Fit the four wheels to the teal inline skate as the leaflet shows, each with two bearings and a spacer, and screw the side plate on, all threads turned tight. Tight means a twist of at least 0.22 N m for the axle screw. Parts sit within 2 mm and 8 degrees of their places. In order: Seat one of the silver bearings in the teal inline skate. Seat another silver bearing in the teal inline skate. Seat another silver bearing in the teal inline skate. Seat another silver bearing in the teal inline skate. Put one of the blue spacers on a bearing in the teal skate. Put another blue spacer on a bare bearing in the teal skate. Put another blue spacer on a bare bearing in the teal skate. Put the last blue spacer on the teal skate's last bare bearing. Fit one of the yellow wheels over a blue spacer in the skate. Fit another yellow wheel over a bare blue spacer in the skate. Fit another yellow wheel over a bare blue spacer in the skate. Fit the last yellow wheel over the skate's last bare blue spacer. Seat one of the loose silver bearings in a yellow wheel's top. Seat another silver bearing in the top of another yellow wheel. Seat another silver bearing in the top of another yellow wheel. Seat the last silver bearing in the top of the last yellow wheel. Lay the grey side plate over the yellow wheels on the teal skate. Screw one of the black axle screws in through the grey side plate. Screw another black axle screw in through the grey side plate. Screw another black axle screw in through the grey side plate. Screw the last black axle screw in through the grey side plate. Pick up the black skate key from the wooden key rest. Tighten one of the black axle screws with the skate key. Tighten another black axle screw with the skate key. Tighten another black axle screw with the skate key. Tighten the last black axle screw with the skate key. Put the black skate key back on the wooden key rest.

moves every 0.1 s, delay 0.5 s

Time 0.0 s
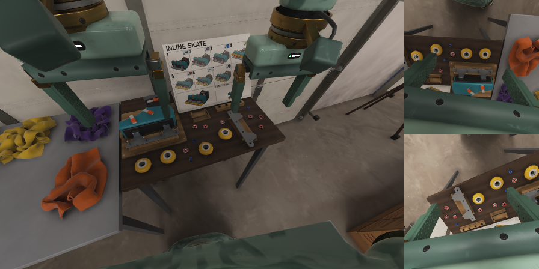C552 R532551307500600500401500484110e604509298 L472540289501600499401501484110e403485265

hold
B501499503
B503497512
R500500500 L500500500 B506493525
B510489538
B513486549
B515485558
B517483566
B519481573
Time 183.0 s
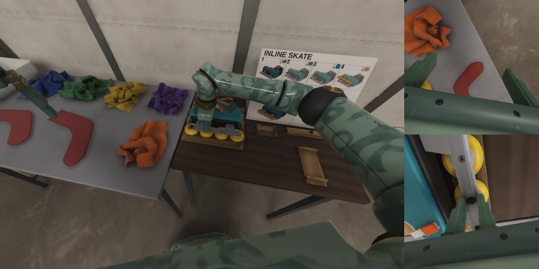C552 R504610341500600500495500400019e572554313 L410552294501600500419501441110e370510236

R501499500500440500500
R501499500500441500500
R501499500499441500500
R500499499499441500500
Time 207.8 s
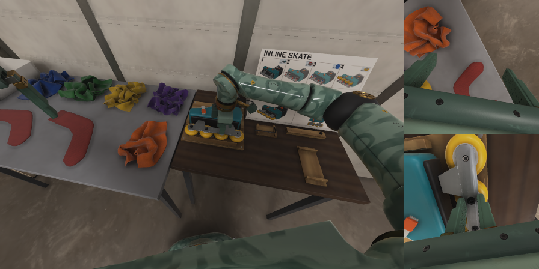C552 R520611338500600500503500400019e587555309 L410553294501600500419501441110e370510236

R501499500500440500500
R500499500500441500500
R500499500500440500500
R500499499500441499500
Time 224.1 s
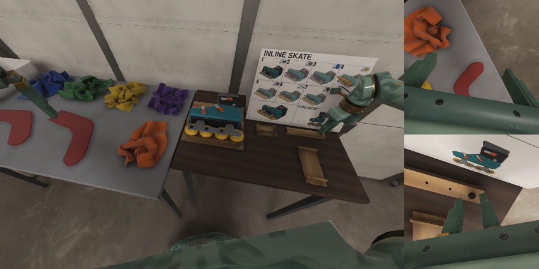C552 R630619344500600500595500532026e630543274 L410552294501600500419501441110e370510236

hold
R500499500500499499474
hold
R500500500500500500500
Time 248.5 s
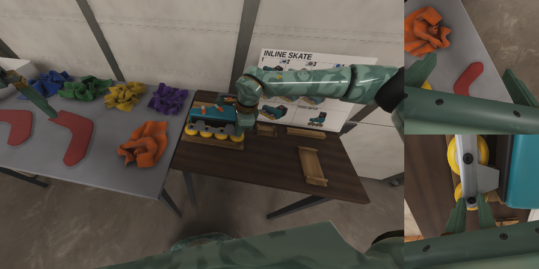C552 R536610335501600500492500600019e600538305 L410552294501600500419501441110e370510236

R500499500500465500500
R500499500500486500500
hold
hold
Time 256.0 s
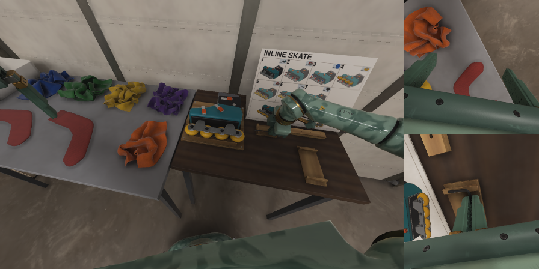C552 R576624347505597525482526405003e622558280 L410552294501600500419501441110e370510236

R450471498489500502500e471493536
R440481498488500503500
R438485498487501503500
R437487498487500503500
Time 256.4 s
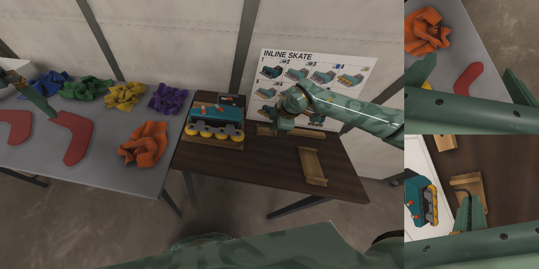C552 R574614346504597523482524405003e623555281 L410552294501600500419501441110e369510236

R438487498487500503500
R437486497487500503500
R438486498488500503500
R441495498489500502500
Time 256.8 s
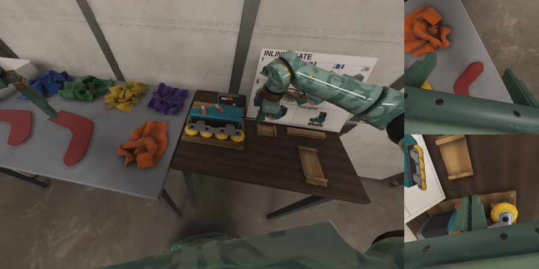C552 R553602346502600508482508402003e612552294 L410552294501600500419500441110e370510236

R448511498491500502500
R464523498493500502500
R483529499496500502500
R496523500
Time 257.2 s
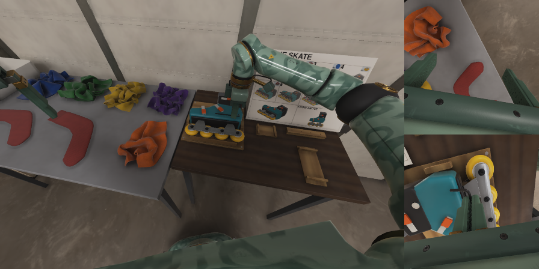C552 R527596345498599488482488402003e591550308 L410552294501600500419500441110e370510236

R501512500
hold
hold
hold
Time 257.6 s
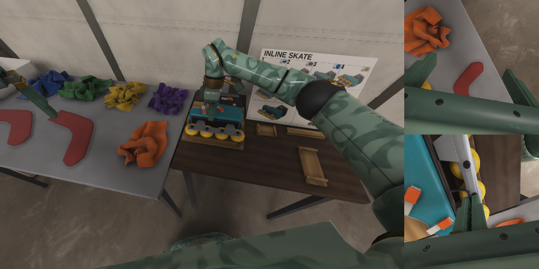C552 R508601344496597475482474405003e569551314 L410552294501600500419501441110e370510236

R502498502502500499500
R503496505504500499500
R502495507505500499500
R502495508506500499500
R502496509508500499500
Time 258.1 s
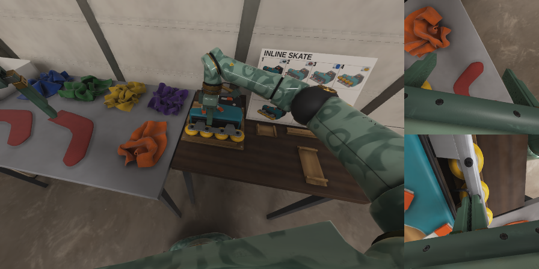C552 R507606344495597475482474405003e568555313 L410552294501600500419501441110e370510236

R502496509510500498500
R502497508509500498500
R502498507508500499500
R501499505505500499500e503496501
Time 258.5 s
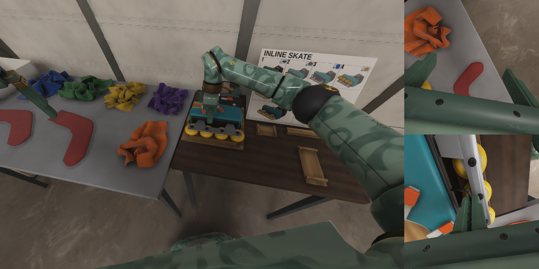C552 R508605346496598479482478404003e568554313 L410552294501600500419501441110e370510236

R501498502503500499500e502494501
R499493494e504494501
R497487487501498500500
R495484488500492500500
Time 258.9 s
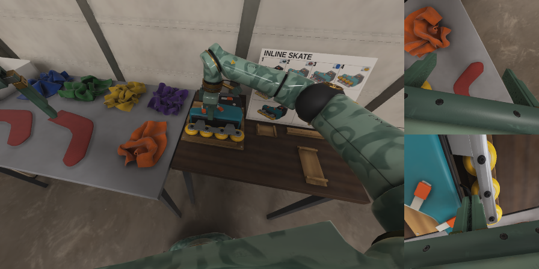C552 R509604349499600491481491402003e570553313 L410552294501600500419501441110e370510236

R494484495499484500500
R494489499498469500500
R494494499499456499500
R494497499499450499500
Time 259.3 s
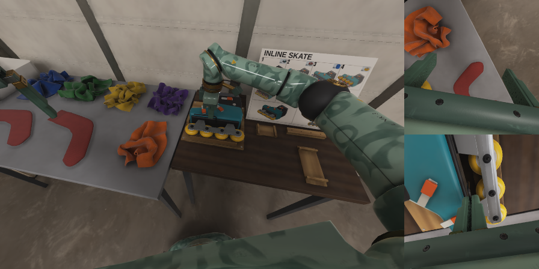C552 R509602350500600496481496402003e571551313 L410552294501600500419501441110e370510235

R495498499499449500500
R495498500498449500500
R496498500498449500500
R496498500498449500500
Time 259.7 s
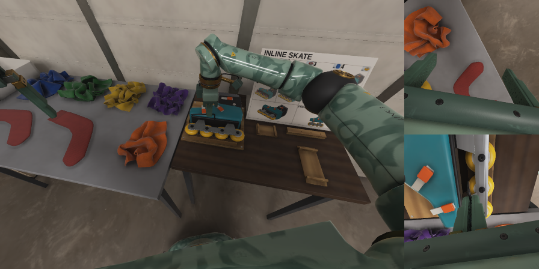C552 R507596347501600496507496400003e570546314 L410552294501600500419501441110e370510236

R496498499498449501500
R495498499498449501500
R496498500498449500500
R496498500498448500500
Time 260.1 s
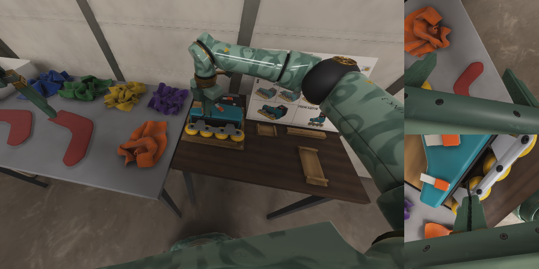C552 R504596346504600496572494431003e567540315 L410552294501600500419501441110e370510236

R495498500498449501500
R495498499497449501500
R495498499497449501500e496496500
R495499499497448501500
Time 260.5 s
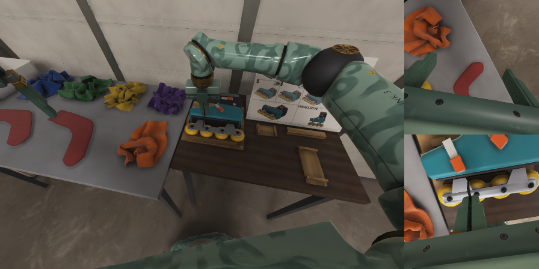C552 R502595346506600498600494499003e565535316 L410552294501600500419501441110e370510236

R495500499497449501500
R494500500497449501500
R494502500497451501500
R495507499497460501500
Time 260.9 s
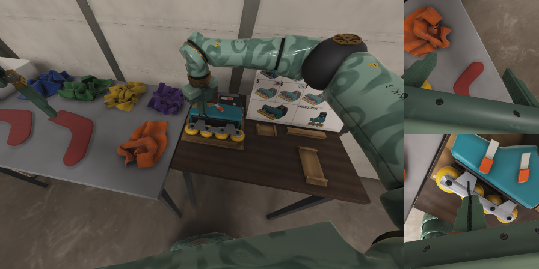C552 R500595346506600499573496568003e562531316 L410552294501600500419501441110e370510235

R497511499498473501500
R499509499499485501500
hold
hold
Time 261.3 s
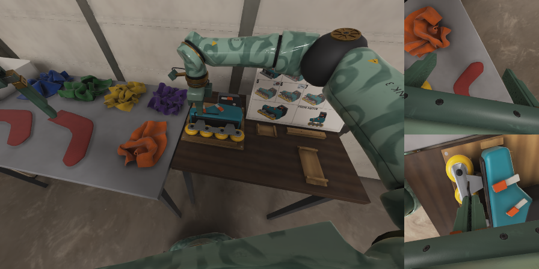C552 R498595346505600500507500600003e561529315 L410552294501600500419501441110e370510236

hold
R496503499503500500500
R493507498505500501500
R495508497504500501500
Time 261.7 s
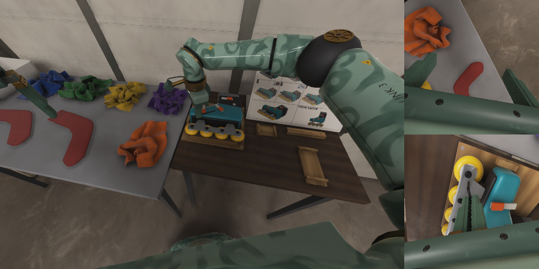C552 R497599346504600499464503593003e559530315 L410552294501600500419501441110e370510235

R498506499502500501500
R500504500
hold
hold
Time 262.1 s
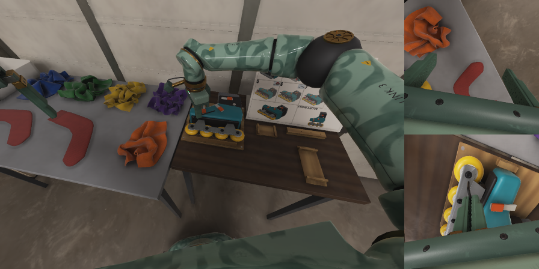C552 R496599346504600500464501593003e559530316 L410552294501600500419501441110e370510235

hold
R500500499
R501500499
hold
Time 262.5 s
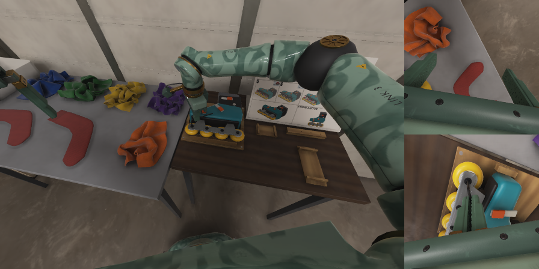C552 R495602346503600504463497593003e559532316 L410552294501600500419501441110e370510236

R501500500
R501501500
R500502500
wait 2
R501500496500523500500
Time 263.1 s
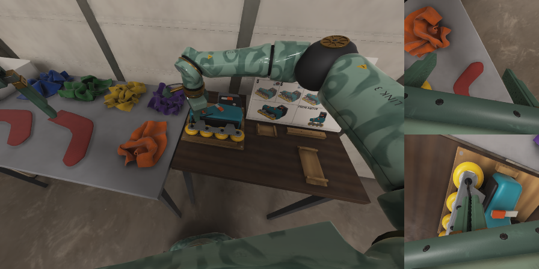C552 R495602345502600504463497593003e559532316 L410552294501600500419501441110e370510236

R502500491501547500500
R500500489501558500500
R498500489500558500500e499512500
R495500490500557501500
